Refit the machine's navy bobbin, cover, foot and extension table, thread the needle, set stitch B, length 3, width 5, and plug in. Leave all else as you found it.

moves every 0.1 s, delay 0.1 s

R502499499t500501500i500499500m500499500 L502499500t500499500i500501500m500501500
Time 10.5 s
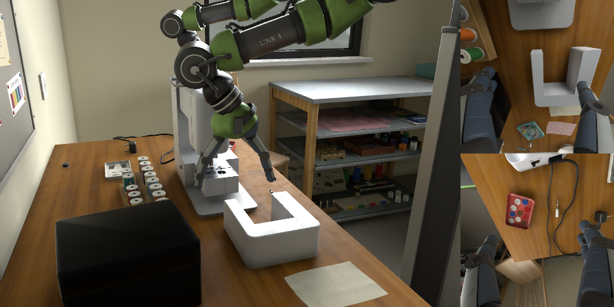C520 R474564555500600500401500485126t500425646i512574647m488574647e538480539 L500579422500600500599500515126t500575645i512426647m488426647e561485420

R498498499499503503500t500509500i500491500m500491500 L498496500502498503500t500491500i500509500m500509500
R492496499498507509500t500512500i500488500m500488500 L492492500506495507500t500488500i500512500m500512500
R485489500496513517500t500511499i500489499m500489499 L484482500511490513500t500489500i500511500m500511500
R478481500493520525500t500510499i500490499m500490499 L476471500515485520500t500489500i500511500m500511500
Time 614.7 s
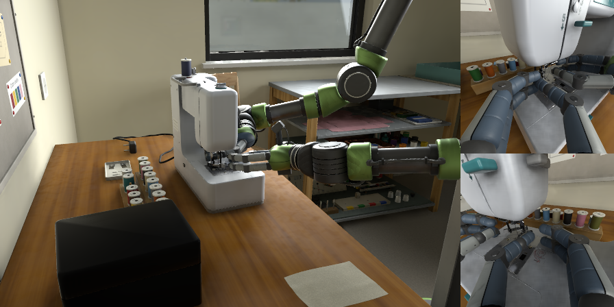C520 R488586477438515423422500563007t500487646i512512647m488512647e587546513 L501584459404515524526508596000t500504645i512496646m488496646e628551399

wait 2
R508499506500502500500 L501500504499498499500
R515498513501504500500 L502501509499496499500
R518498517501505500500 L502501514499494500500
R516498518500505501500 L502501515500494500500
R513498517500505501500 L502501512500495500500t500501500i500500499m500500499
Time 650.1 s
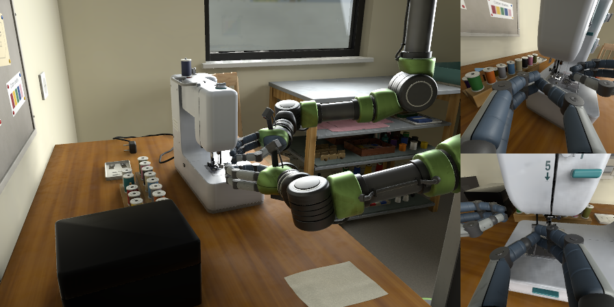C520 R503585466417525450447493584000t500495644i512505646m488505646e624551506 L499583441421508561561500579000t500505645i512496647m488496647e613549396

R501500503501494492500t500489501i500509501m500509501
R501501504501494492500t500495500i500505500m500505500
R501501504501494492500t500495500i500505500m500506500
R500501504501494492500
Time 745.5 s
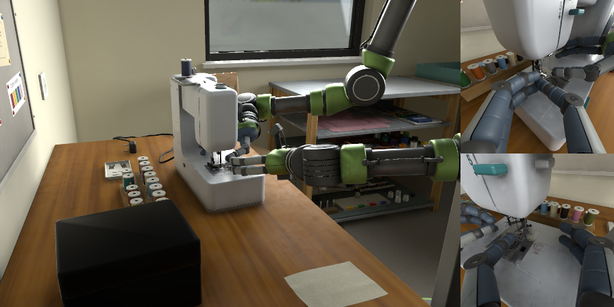C520 R490586479437528427423493564071t500455646i512543647m488543647e593548512 L502586458413522543546512588000t500504645i512495646m488496646e624551399

R501499500
hold
hold
hold
hold
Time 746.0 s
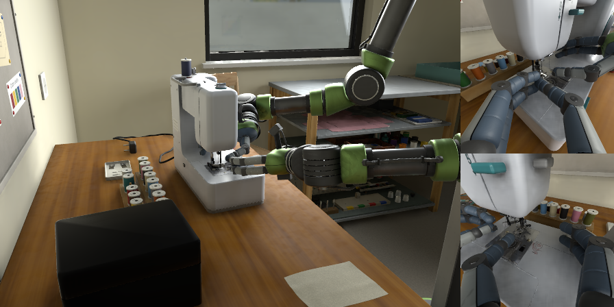C520 R490586480437528427423493564072t500454645i512544647m488544647e593548512 L502586458413522543546512588000t500504645i512495646m488496646e624551399

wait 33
Lt500499499
Lm500501499
hold
L500499498500499501500t500499500i500501500m500500499
L499499495499498501500t500502500i500499500m500499500
L498500492498497501500t500511501i500491501m500490501
L497499490497496501500t500512501i500490500m500489501
L497499489497496501500
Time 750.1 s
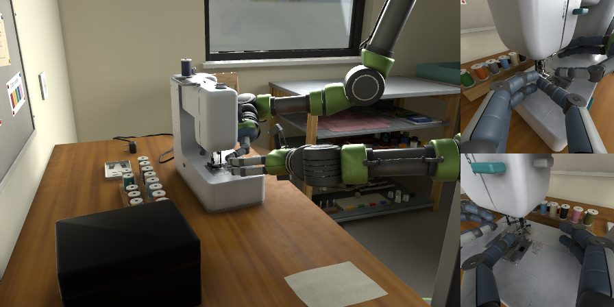C520 R490586480437528427423493564072t500454645i512544647m488544647e593548512 L501586456412522541545513589002t500510645i512491647m488491646e625551399

L497499488497496501500t500508500i500492500m500492500
L497499488497496502500t500507500i500492500m500493500
L497499488497495502500t500508500i500491500m500492500
L498499489497495502500t500507500i500492500m500493500
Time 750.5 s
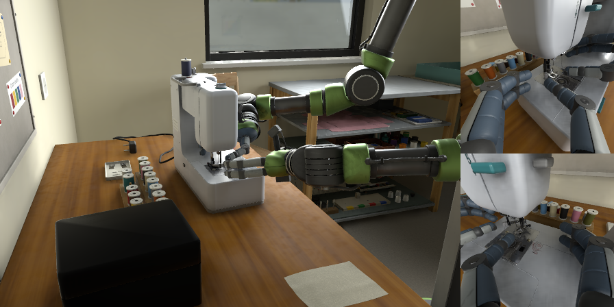C520 R490586480437528427423493564072t500454645i512544647m488544647e593548512 L500586453410522537541516590022t500521645i512481646m488481647e626551399

L498498489497495501500t500508500i500492500m500492500
L498498489497496501500t500507500i500493500m500492500
L497498488497496501500t500508500i500492500m500492500
L498498488497496501500t500507500i500493500m500493500
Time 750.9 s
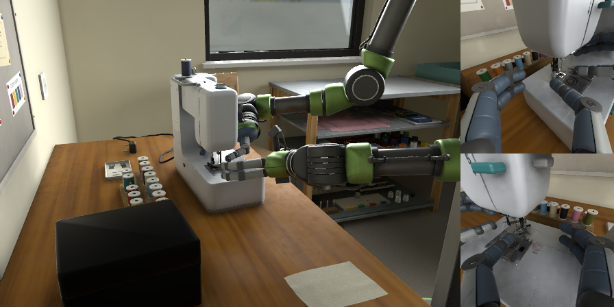C520 R490586480437528427423493564072t500454645i512544647m488544647e593548512 L499586449408522531536520591041t500530645i512472646m488472647e627551399

L498498488498495501500t500511500i500488500m500488500
L499498491498496501500
hold
L500499497
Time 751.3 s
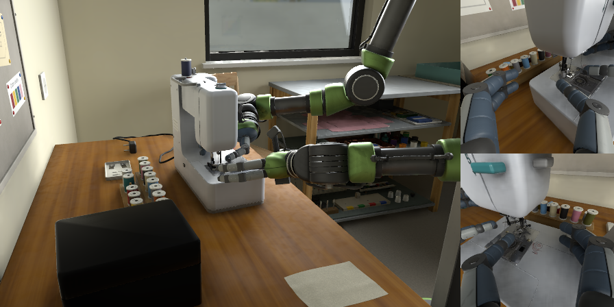C520 R490586480437528427423493564072t500454645i512544647m488544647e593548512 L498585446406522527531523592063t500541645i512461647m488461647e628551398

hold
hold
L495500498
L490501498499499500500
L488501501
